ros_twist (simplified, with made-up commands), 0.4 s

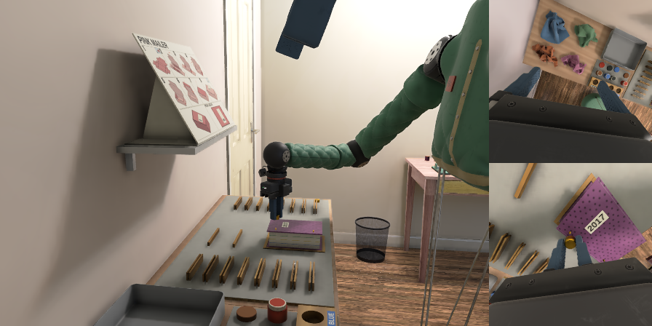R 610 -228 124, 0 0 -100, -66 -75 0, 20. L 587 762 604, 36 2 -93, 4 -100 0, 110. Base. Camera 599 1050 573, 9 -97 -21, -100 -9 -1

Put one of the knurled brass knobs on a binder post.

right_twist: {linear: {x: 0.000, y: 0.000, z: -0.065}, angular: {x: 0.00, y: 0.00, z: 0.00}}
right_gripper: {position: 0.000}
left_twist: {linear: {x: 0.000, y: 0.000, z: 0.000}, angular: {x: 0.00, y: 0.00, z: 0.00}}
left_gripper: {position: 0.110}
cmd_vel: {linear: {x: 0.000, y: 0.000}, angular: {z: 0.000}}
